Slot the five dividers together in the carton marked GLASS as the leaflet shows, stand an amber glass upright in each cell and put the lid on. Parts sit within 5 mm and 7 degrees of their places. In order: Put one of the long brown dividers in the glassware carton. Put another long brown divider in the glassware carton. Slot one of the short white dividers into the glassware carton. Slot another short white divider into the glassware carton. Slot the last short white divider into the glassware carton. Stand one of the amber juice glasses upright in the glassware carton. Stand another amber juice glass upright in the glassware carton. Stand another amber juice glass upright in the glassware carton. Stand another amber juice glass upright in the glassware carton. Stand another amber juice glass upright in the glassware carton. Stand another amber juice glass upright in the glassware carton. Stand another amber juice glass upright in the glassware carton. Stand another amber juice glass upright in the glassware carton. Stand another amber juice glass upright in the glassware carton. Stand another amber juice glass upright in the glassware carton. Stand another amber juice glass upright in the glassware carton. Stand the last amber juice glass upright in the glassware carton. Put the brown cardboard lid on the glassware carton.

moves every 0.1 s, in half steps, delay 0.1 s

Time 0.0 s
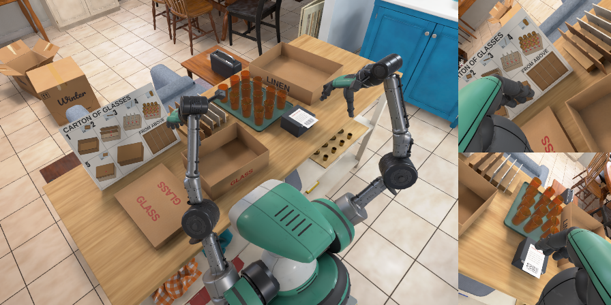C549 R583669446500600500438500579096t515488623i521606624m504606625r487607622l472604602e622692393 L456678429501600500561499421096t515512623i521394624m504394625r487393622l472396602e470696357

hold
R502496498 L502494498
R502486496e508492505 L502484496e504488498
R504474494502500500500e514480505 L505470492502500502500e504476496
R507462493502500502500e522468504 L505458492e504464494
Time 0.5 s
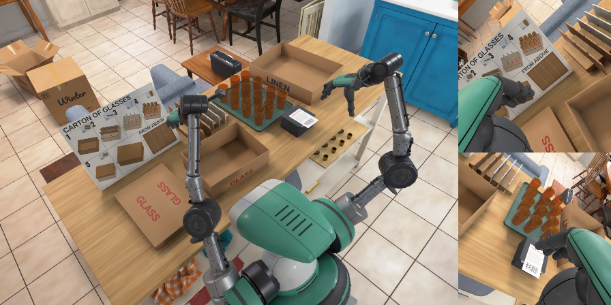C549 R583667446500600500438500579096t515488623i521606624m504606625r487607622l472604602e622691394 L456676428501600500561499421096t515512623i521394624m504394625r487393622l472396602e471695357

R505456492e520458502 L504454494e517454493
R503448494e516446499 L504444496e533438487
R500500500e512496497 L500500500e480502502
Re494524501 Le483528507
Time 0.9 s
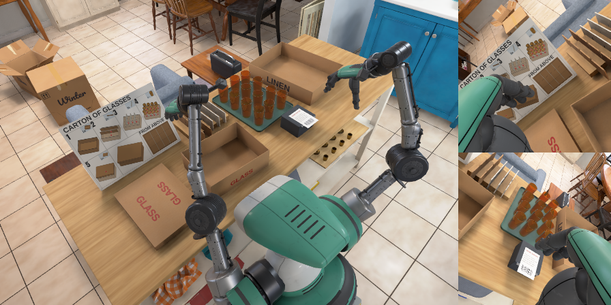C549 R584657444499600501439498579096t515488623i521606624m504606625r487607622l472604602e625683394 L458666427500600500561500421096t515512623i521394624m504394625r487393622l472396602e475685355

L489534507
hold
hold
R509494487
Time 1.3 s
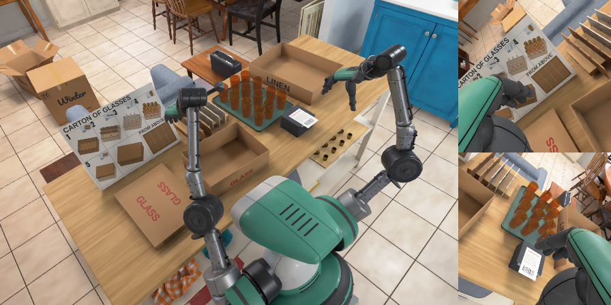C549 R583662446499600501438499579096t515488623i521606624m504606625r487607622l472604602e624686394 L456671428500600500561500421096t515512623i521394624m504394625r487393622l472396602e473688356

hold
Ri501500500r500489501l500498501
Ri502500500m501500500r500458494l502476507
Ri502500500m502500500r502437467l506446496
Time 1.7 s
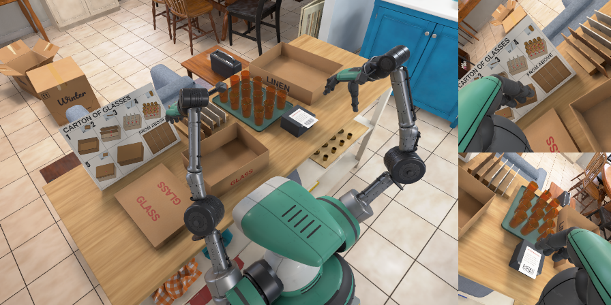C549 R584662445499600501438499579096t515488623i522605624m504606625r487599622l472602603e625686394 L457671427500600500561500421096t515512623i521394624m504394625r487393622l472396602e473688355

Rm502500500r503450448l507440468
Rl505463455
Rl501490465
Rl500500486
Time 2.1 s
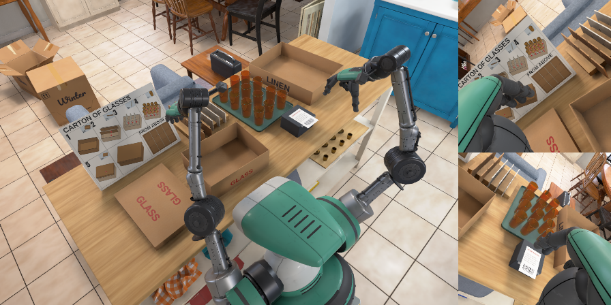C549 R584661444499600501438499579096t515488623i523606624m506606625r490539572l479538570e625686394 L457670427500600500561500421096t515512623i521394624m504394625r487393622l472396602e473688355

Rr500501495l500501494
L493496487504500502500e465502487
L484506477504498502500e426508468
L473520468502496502500e411518460
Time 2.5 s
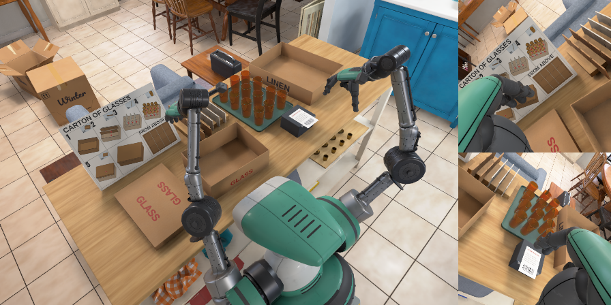C549 R584661445499600501438499579096t515488623i523606624m506606625r490540567l479539560e625686394 L456670426498600502561502421096t515512623i521394624m504394625r487393622l472396602e471688355

L467528461502496502500e413524462
L456532446506496503500e402532447
L444536429508494505500e395540431
L437542418507492507500e402544421
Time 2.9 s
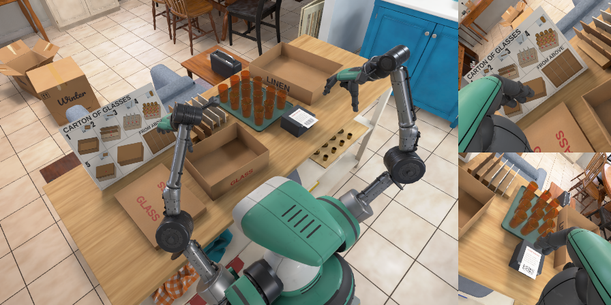C549 R584662445499600501438499579096t515488623i523606624m506606625r490540566l479539560e625686394 L449676417496600505564507423096t515512623i521394624m504394625r487393622l472396602e452693346

L435542416507492507500e417546419
L437542418507492507500e432540408
L437540418507492507500e442542405
L437540418507492507500e452546408
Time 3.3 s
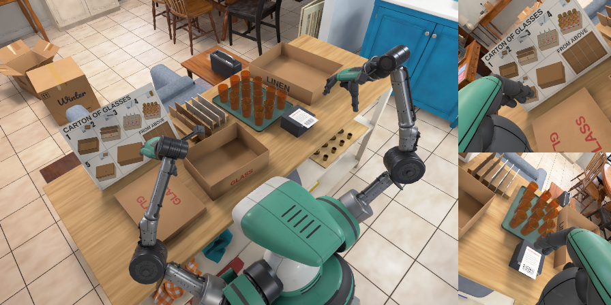C549 R584661444499600501438499579096t515488623i523606624m506606625r490540566l479539560e625686394 L436685401490599511567515428096t515512623i521394624m504394625r487393622l472396602e435702329

L437540416507494507500e459552412
L437542418505494506500e467556411
L439540420507492507500
L446536429506492504500
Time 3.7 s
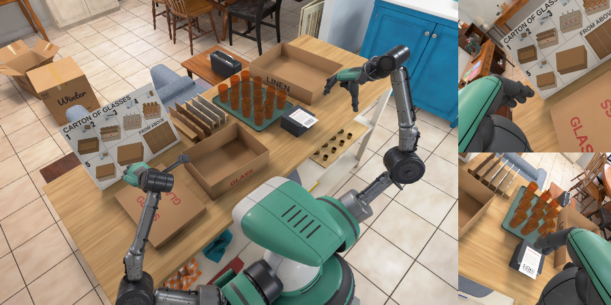C549 R584661444499600501438499579096t515488623i523606624m506606625r490540566l479539560e624686394 L423693384484597515570522432096t515512623i521394624m504394625r487393622l472396602e426712310

L457528442506494504500
L475516466
hold
hold
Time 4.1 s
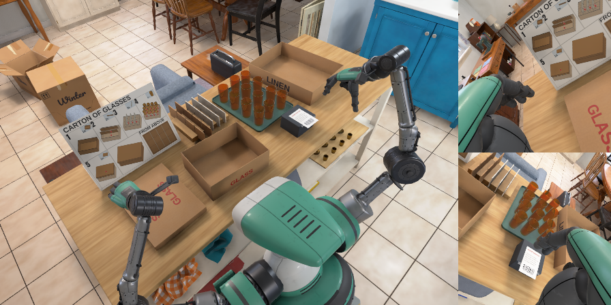C549 R584661444499600501438499579096t515488623i523606624m506606625r490540566l479539560e625686394 L415698374480596518572527435096t515512623i521394624m504394625r487393622l472396602e424721296

hold
hold
R500496498 L500494498
R502486496e508490503 L500484496e500492504
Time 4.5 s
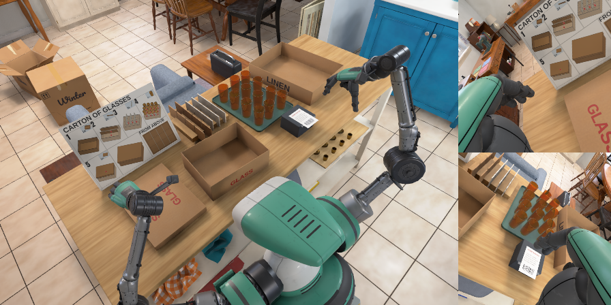C549 R584661444499600501438499579096t515488623i523606624m506606625r490540566l479539560e625686394 L415698374481596518572526435096t515512623i521394624m504394625r487393622l472396602e424721296

R504474494502500502500e514480503 L502472496502500502500e501482506
R507462493e520466500 L506458497e504470504
R506456495e516456499 L506452495e506462504
R502444496e510444497 L502444496e507454507
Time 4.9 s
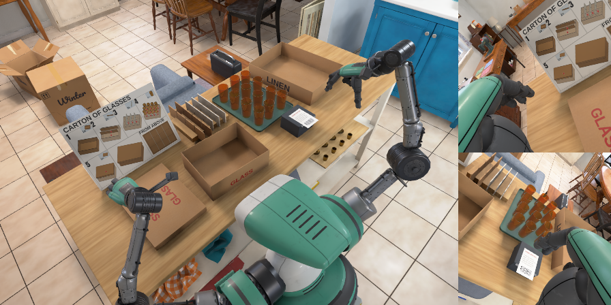C549 R585655443498600502438497579096t515488623i523606624m506606625r490540566l479539560e626682394 L416691374480596519571528436096t515512623i521394624m504394625r487393622l472396602e424718298

R500442498e506440497 L500442498500500500500e507452507
R500448498e510444495 L500448500e510452501
R502454500e517450493 L500454500e510454495
R502456500502500500500e519450494 L500458500e509456493
